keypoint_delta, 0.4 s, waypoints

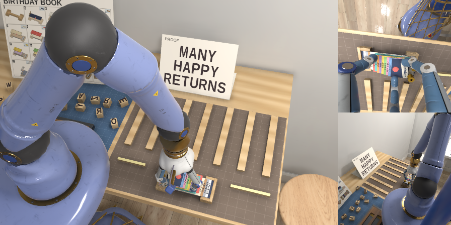R -33 840 435, 0 100 0, -76 0 65, 59, tips 0 -51 146, 24 13 147, -29 17 146. Base. Camera 896, -6 78 62, 100 7 0

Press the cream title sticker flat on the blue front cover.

R500501500504499497497499503t500500500i500501500m494503500
